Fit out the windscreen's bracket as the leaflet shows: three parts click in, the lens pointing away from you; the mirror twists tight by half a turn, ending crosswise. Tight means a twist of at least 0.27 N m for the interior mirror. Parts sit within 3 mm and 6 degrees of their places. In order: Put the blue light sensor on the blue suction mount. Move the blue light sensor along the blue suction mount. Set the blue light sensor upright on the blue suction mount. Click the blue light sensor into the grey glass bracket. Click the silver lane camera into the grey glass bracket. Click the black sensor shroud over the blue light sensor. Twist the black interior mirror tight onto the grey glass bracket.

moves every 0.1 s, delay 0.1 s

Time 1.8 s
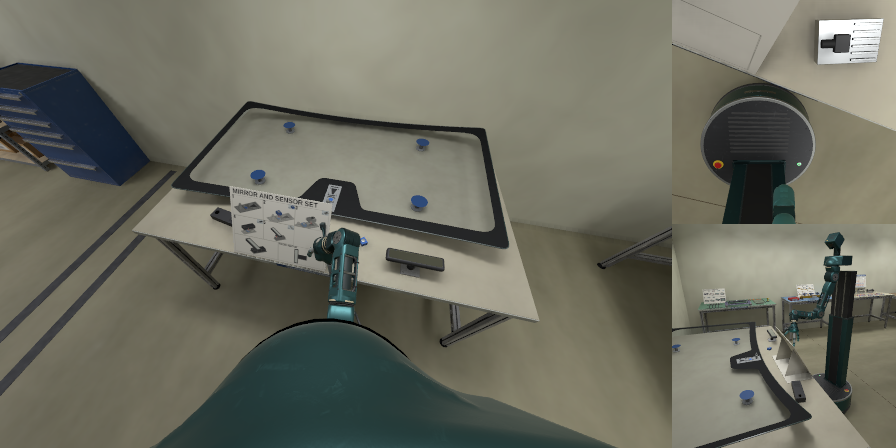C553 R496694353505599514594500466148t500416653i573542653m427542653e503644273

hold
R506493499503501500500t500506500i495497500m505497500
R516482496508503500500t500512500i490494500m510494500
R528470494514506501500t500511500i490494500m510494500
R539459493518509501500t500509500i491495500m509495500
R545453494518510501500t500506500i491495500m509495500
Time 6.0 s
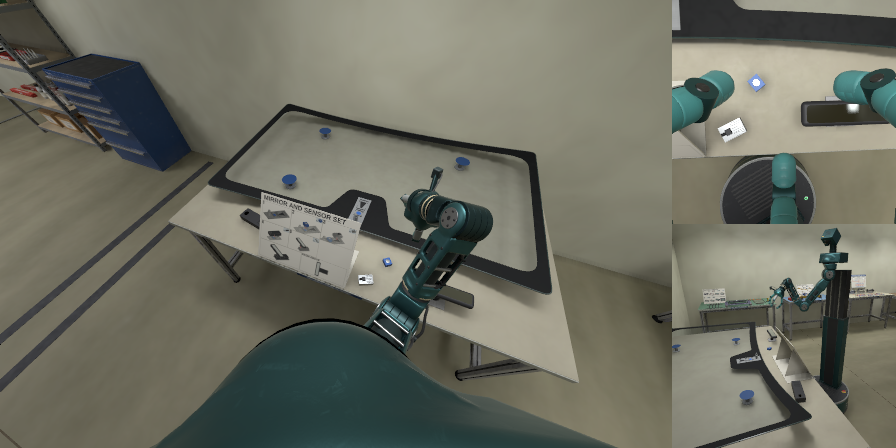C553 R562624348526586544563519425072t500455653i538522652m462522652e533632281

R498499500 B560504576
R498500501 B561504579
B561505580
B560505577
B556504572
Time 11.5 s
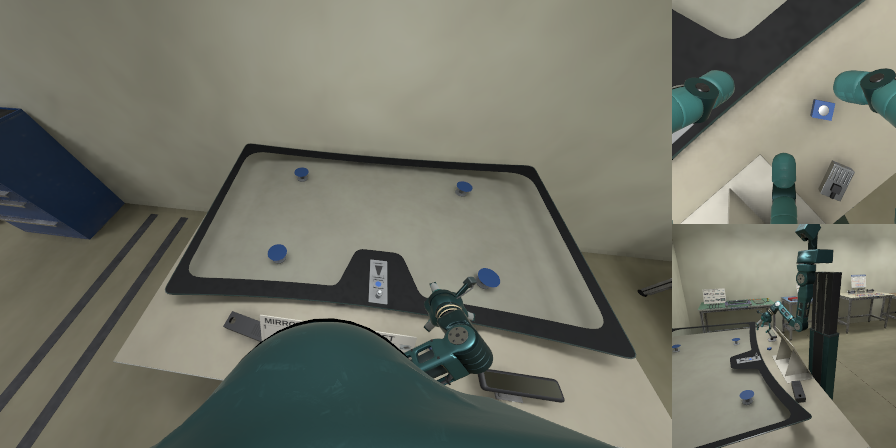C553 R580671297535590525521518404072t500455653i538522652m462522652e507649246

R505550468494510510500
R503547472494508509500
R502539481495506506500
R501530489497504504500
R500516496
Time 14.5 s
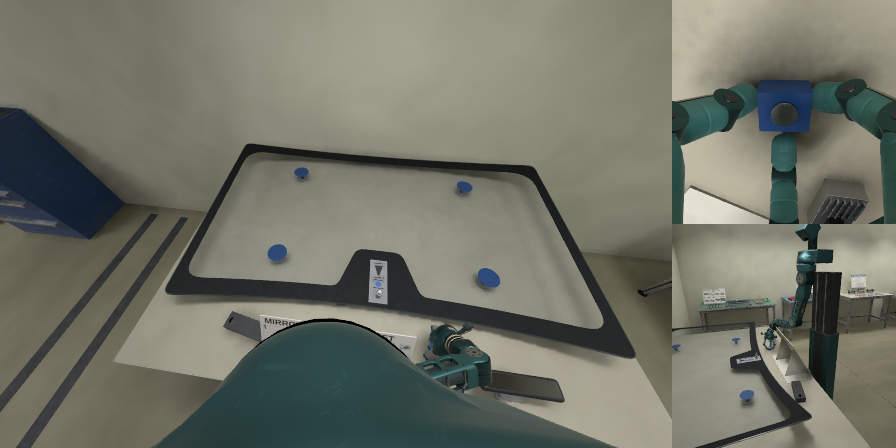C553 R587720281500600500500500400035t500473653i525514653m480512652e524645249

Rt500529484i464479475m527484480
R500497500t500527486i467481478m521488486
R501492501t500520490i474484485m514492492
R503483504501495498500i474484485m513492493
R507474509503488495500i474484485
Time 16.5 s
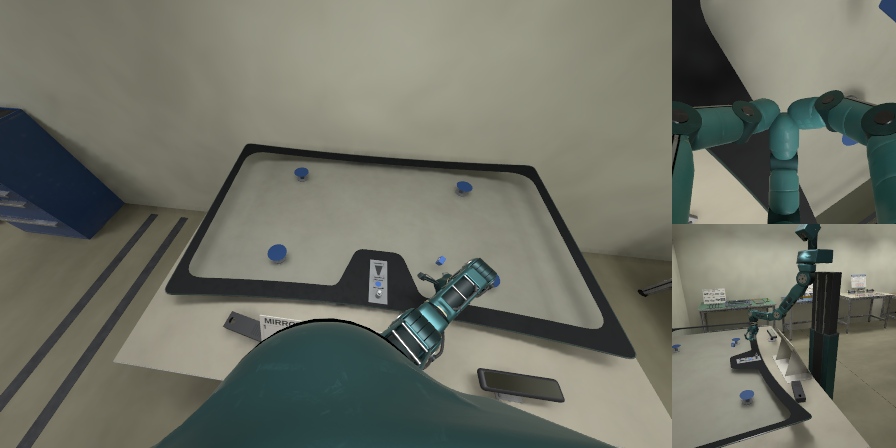C553 R601697325535588531575454547001t500487647i511506646m501499640e542631275

R486502510493483496500
hold
R501499499500500500500
hold
R500500500
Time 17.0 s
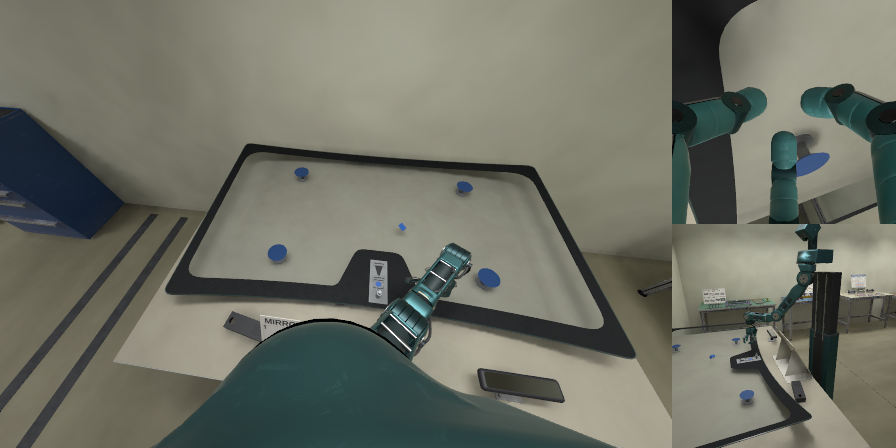C553 R594698330533589531553456572027t500478652i519511653m481511652e538631279

hold
hold
hold
R494500512505509503500t500499500i501501500m499501500
R488500525512518507500t500493500i506504500m494503500
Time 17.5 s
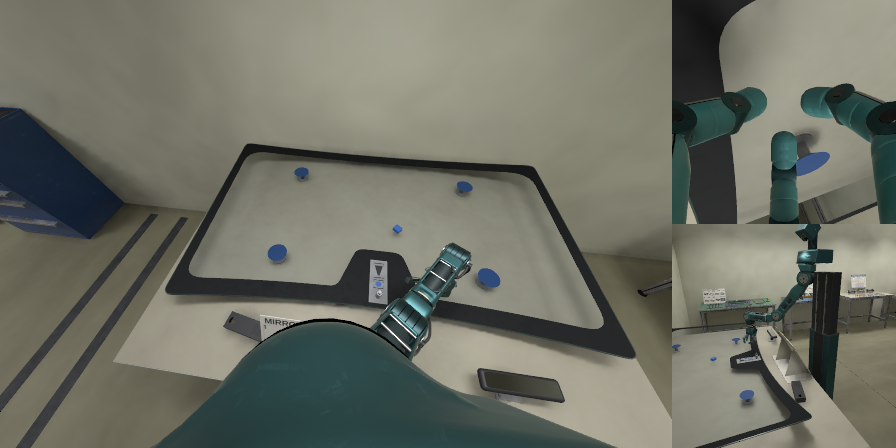C553 R594698330533589530554456572027t500478652i519511653m481511652e538631279

R481499539518528512500t500489500i510506500m490506500
R475498548521535516500
R472495552522538519500
R471493551522538521500m498501500
R470489548521538523500
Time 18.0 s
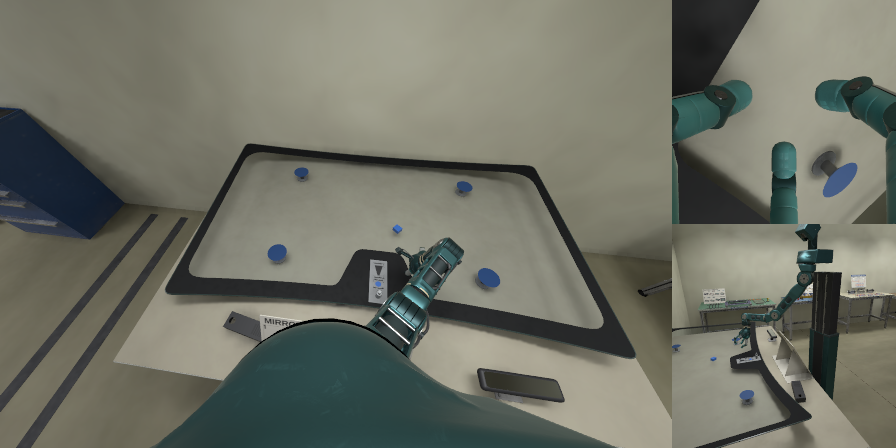C553 R584697351532586540588457520049t500467652i528516653m472516652e537630283

R468485545519538525500
R466481542515538526500
R464479537511538527500
R463479531507536527500
R464479524503534525500
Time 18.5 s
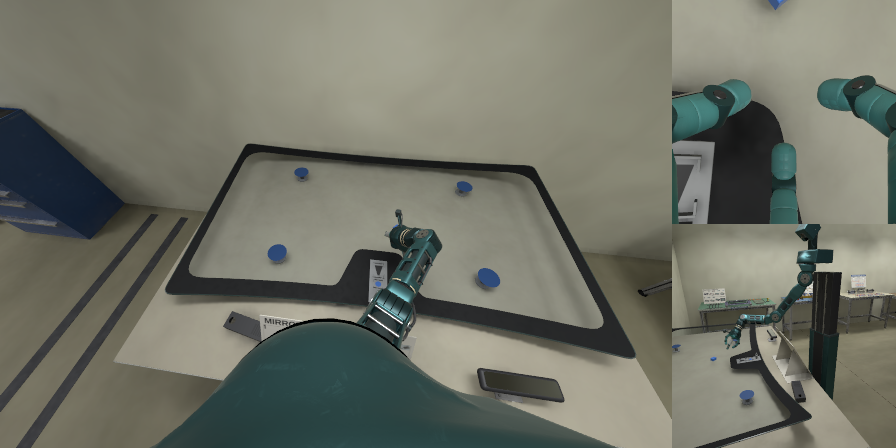C553 R567688374525586545585502448050t500467652i529517653m471517652e530631286

R467480519498531523500
R469481515495529521500
R472482513492527520500
R473483512490527519500
R474484511488526517500
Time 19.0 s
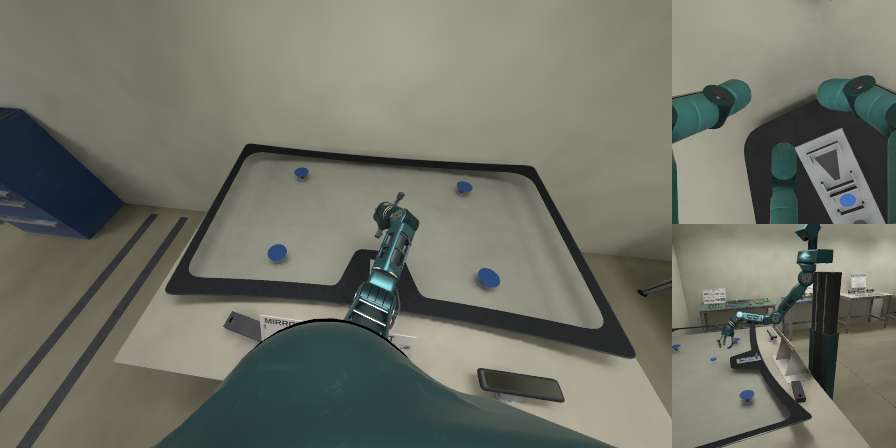C553 R550679384510595530538524411050t500467652i529517653m471517652e523631291

R475485510488524514500
R479488508489520511500
R484490505491515508500
R492494502495509505500
R497498501
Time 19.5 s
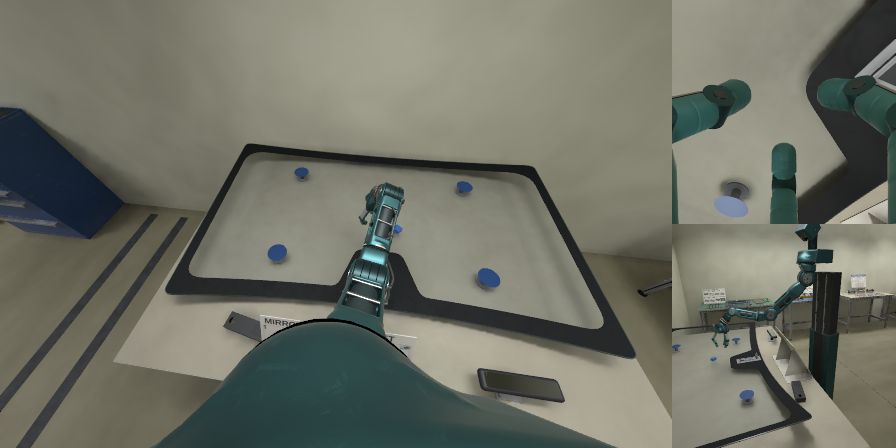C553 R538672388494599510496510401050t500467652i529517653m471517652e520622302

hold
hold
B501500499
B508500489
R500500500 B522499472
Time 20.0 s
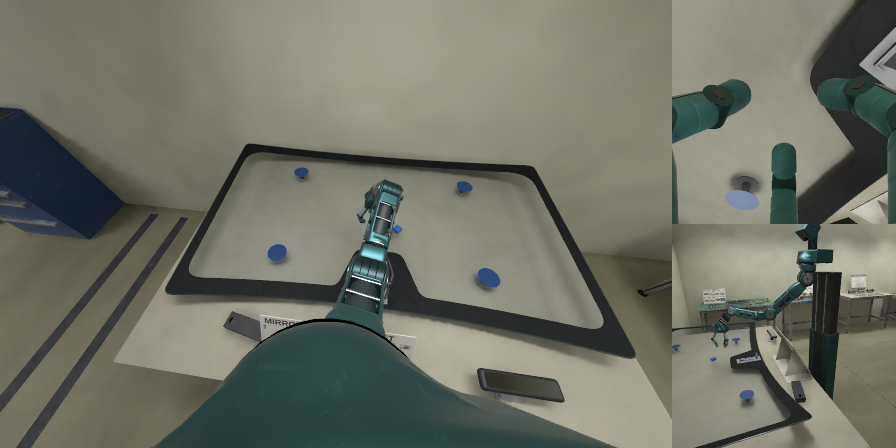C553 R537671388493599509493508401050t500467652i529517653m471517652e519621303

R502501501 B536499454
R502504505499500500500 B545498444
R502505506 B547498441
B543498445
B533499458
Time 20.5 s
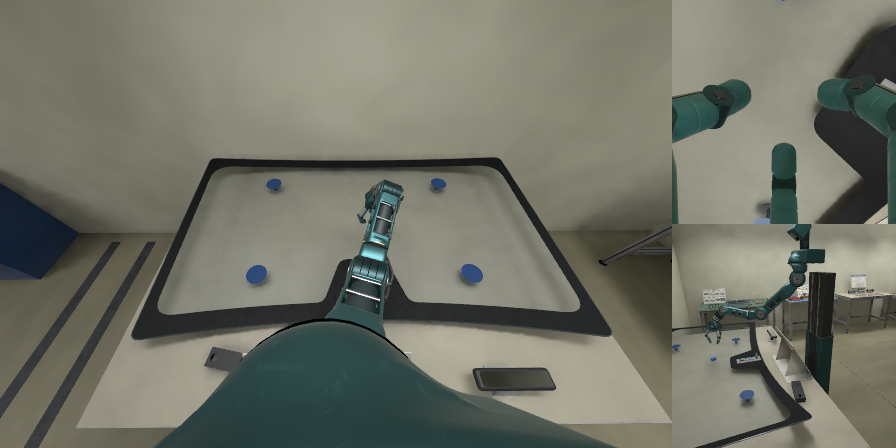C553 R538672388493599509493508401050t500467652i529517653m471517652e520621302

R500496495 B518499476
hold
R497496495
hold
hold
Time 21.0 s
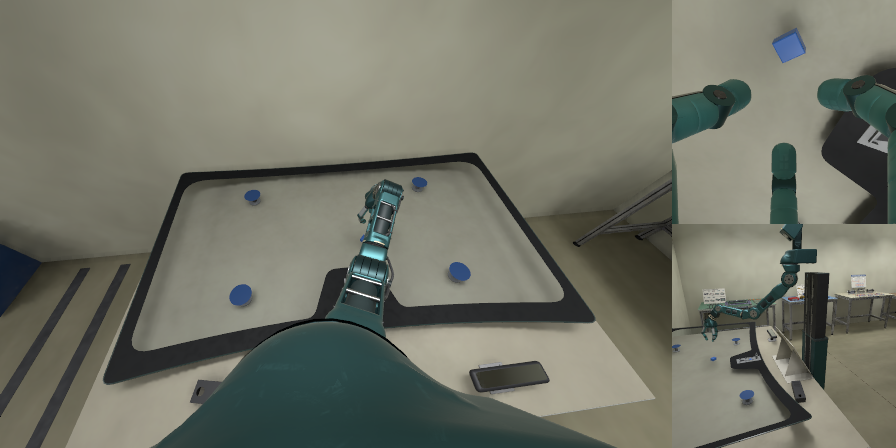C553 R537671388493599509493508401050t500467652i529517653m471517652e519621303

hold
hold
hold
hold
hold
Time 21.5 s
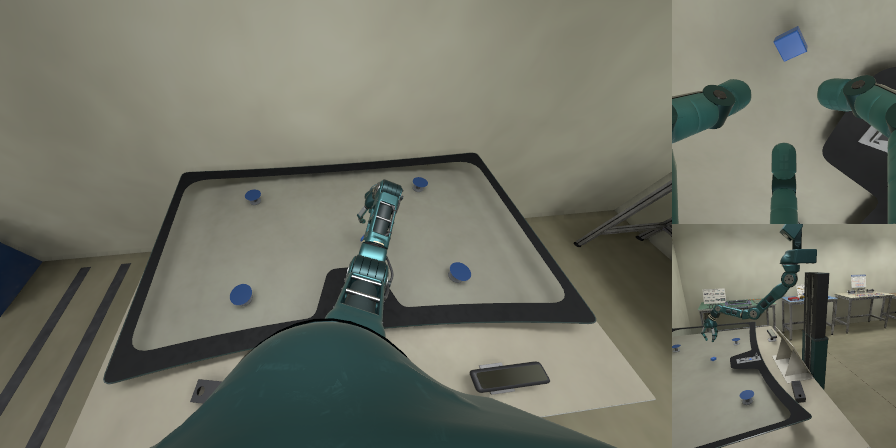C553 R537672388493599509493508401050t500467652i529517653m471517652e519621302

hold
R500501501
R500506501e500505500
R500512500e500512500
R500519499e500519500
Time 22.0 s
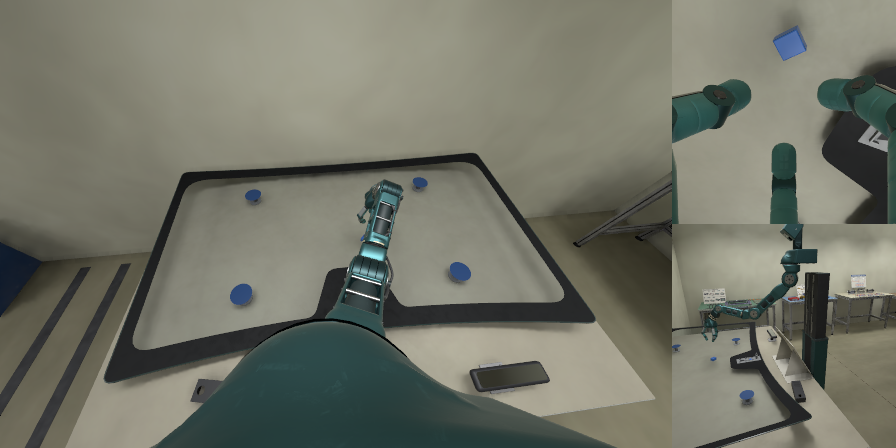C553 R537671388493599509493508401050t500467652i529517653m471517652e519621303

R500524500e500522500
R500528500e500523500
R500525501e500522500
R500523500e500522500
R500520500e500522500
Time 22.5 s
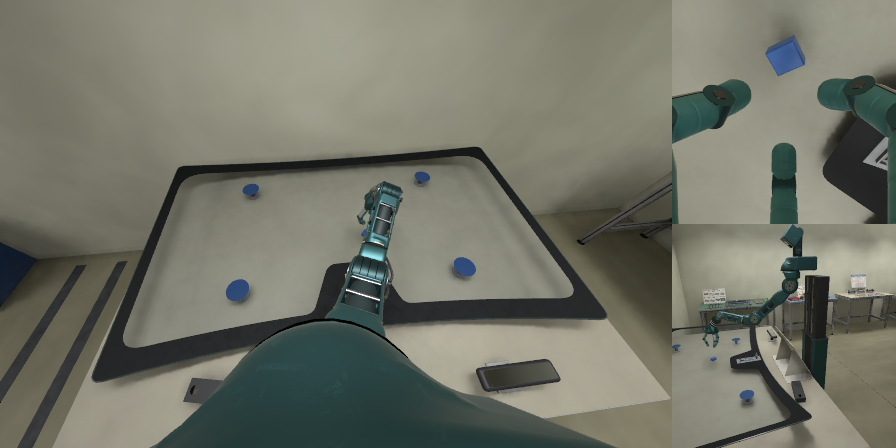C553 R537673388493599509493508401050t500467652i529517653m471517652e519621303

R500521499e500522500
R500520500e500521500
R500521500e500521500
R500518500e500521500
R500512500e500518500
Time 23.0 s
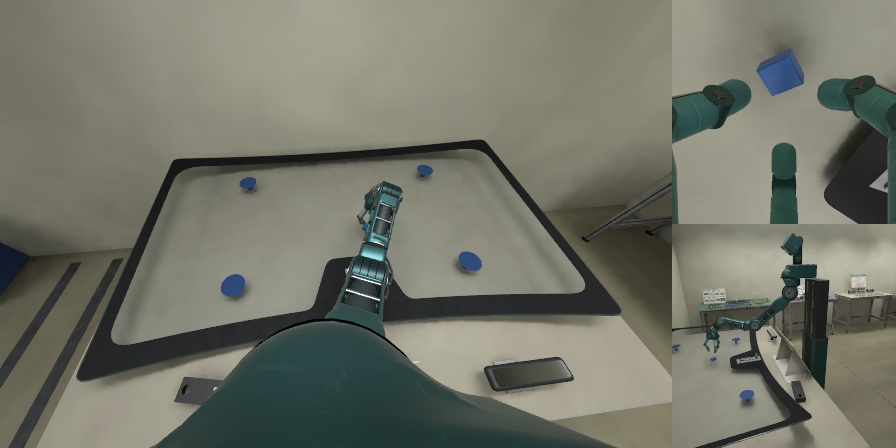C553 R537673388493599509493508401050t500467652i529517653m471517652e519621303

hold
hold
hold
hold
hold
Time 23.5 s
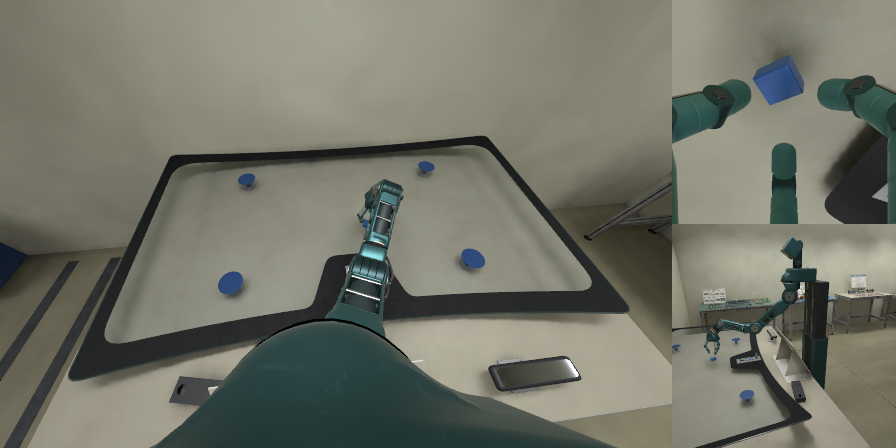C553 R537671388493599509493508401050t500467652i529517653m471517652e519621303

R503511500498503500500
R505521500497505500500
R504524501
R501523501499501500500
R499519501
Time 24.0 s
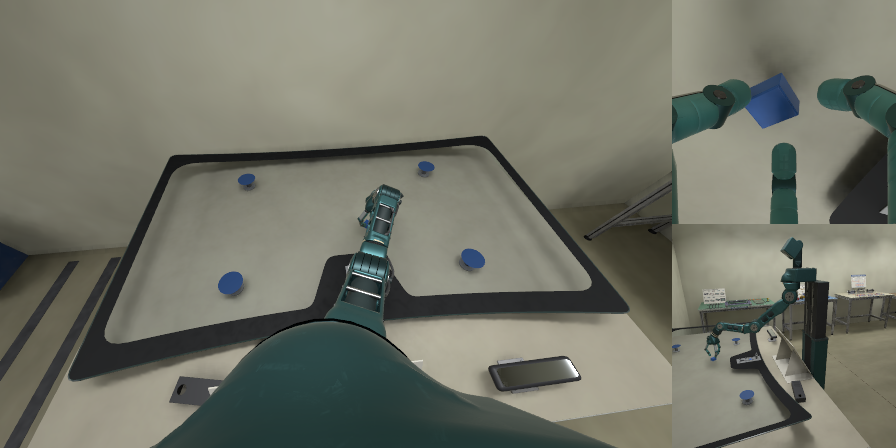C553 R538679388493600506488505401050t500467652i529517653m471517652e520620304

R499514500
R499507500
R500503500
hold
hold
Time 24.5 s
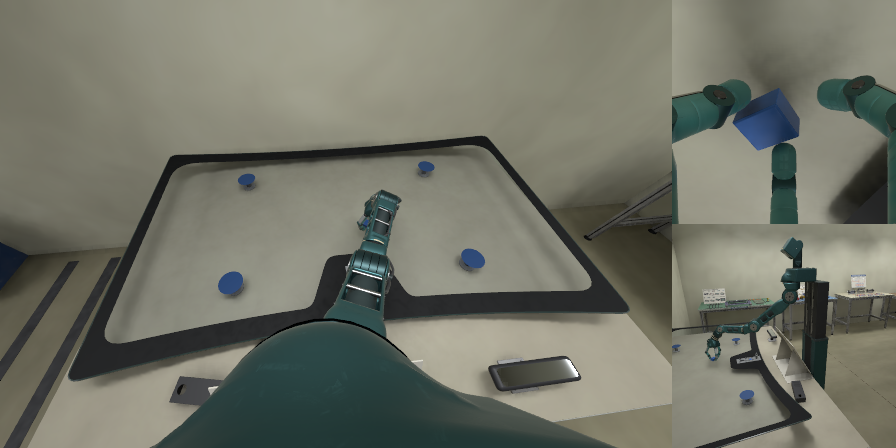C553 R538684389493600506488505401050t500467652i529517652m471517652e520619306

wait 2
Rt500506500i495497500m504498500
Rt500511500i490494500m509495500
Rt500511500m510494500
Rt500507498i491495497m509495497
Rt500516492i480488489m521488489
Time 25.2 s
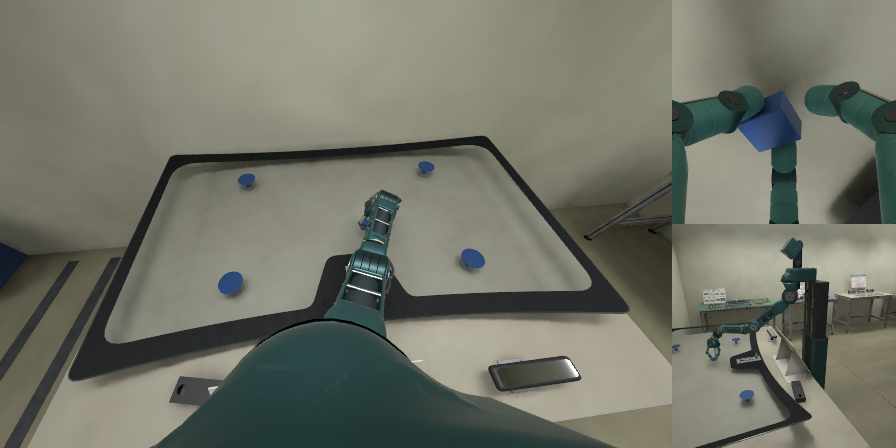C553 R538684389493600506488505401032t500476653i520512652m477513653e520619305

Rt500525485i471483479m532482478
Rt500527485i474485481m532481478
Rt500527485i481489486m533481477
R500498500t500521489i488493492m527484483
R500495500t500518491i491495495m524486486
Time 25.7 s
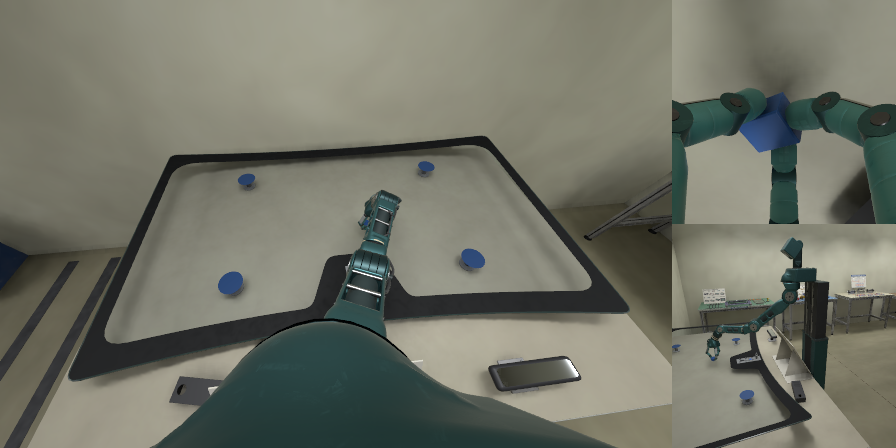C553 R538684388493600506488505401021t500478651i509505646m479512651e520619305

R500489499500500498500
R501481497500498495500t500519491m524485486
R502479493499495489500m523485486
R504485487497492482500m523485486
R504492483495490477500t500522489i487492492m526483483
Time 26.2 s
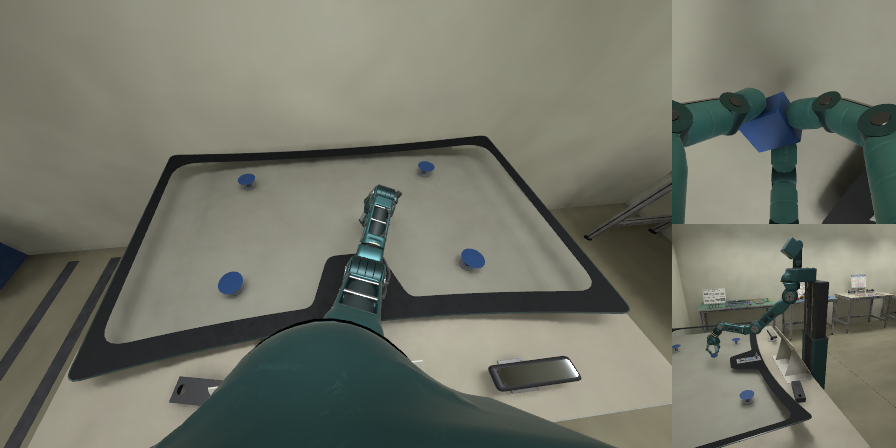C553 R539677386504600505494505400021t500478651i509505647m479512651e518622303

R504496482494490475500t500524487i484491489m529481480
R503497483493491475500t500527485i482489487m532479477
R503498483493492475500m532479477
R502499482492493475500m532479477
R502500481491493475500t500525487i485491490m529480480
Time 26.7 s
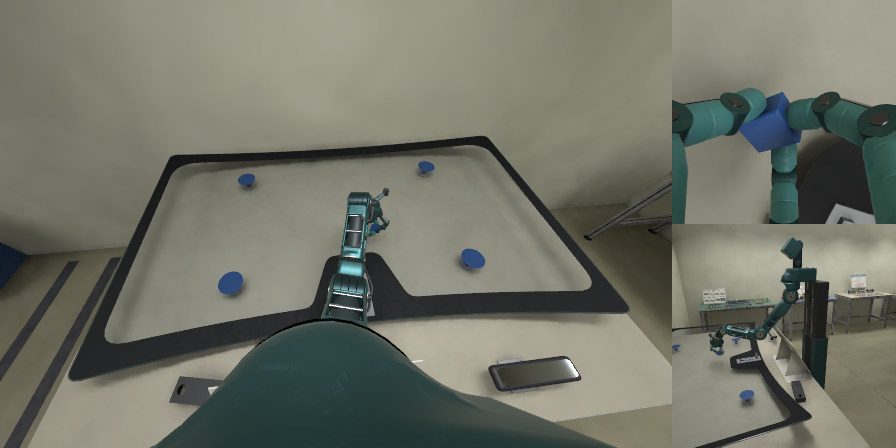C553 R543674377547588498510493401021t500478651i509505646m479512651e509630296

R502500481491493475500t500525486i484490488m530479478
R502501481490494475500t500525487i485491490m529480480
R502502481489494475500t500522489i488493493m526481483
R503503480489495476500t500519491i492495495m522483486
R503504477489496477500i492495495m522483486
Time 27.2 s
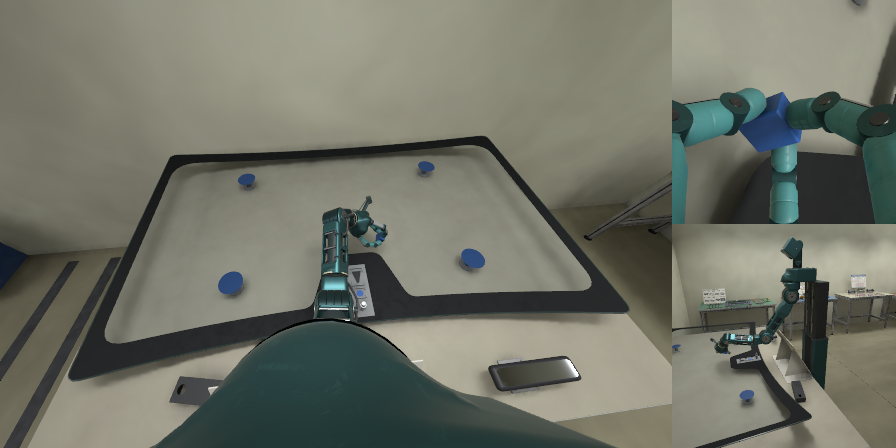C553 R545674367581558493513469406021t500478651i509505647m479512651e501636289

R503504475490496478500i491494495m522482486
R502508477491497481500i491494495m522482486
R502512481494498486500m522482486
R501512488496499492500t499519491i491494494m522482486
R501507495t499519491i491494494m522482486
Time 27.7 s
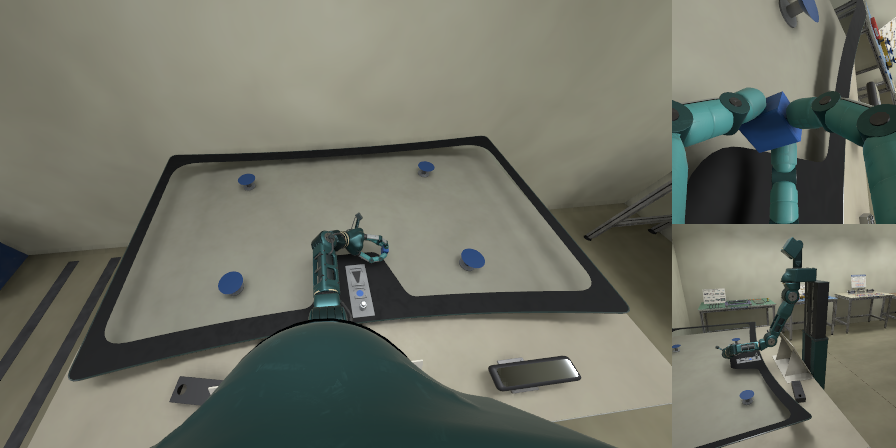C553 R547677355596527491505452412021t500477651i509505647m479512651e497640281

Rt499519491m522482486
Rt499519491i492494495m522482486
Ri492494495m522481486
R500502500i492494495m522481486
R500505500i492494495m522481486
R500507500t499520490i492494495m522481485
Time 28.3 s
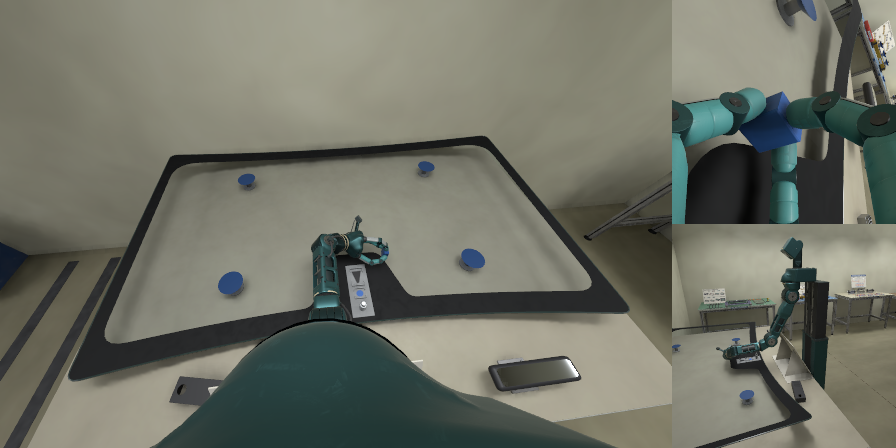C553 R547678355596526491505451413021t500477651i509505647m479512651e497641280

R500508500t499520490i492494495m522481485
R500506500t499520490i492495495m522481485
Rt499520490i493495495m522481485
Rt499520490i493495495m522481485
Rt499520490i493495495m522480485
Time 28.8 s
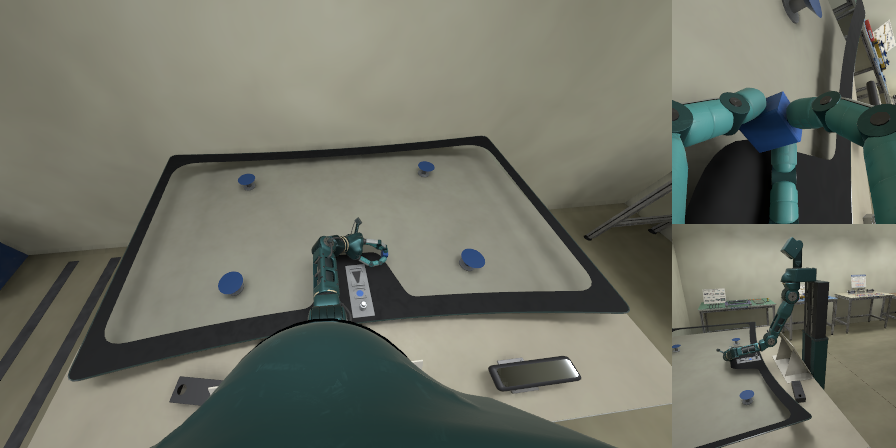C553 R547681355596526491505451413021t500478651i509505647m479512651e497640281

Rt499520490i493495496m522480485
Rt500510496i496497498m512490494
Rt500499500i499500500m501500500
Ri501500500m499500500
Rt500499500i501501500m499501500
Rt500499500i502501500m499501500
Rt500498500i503502501m498501500
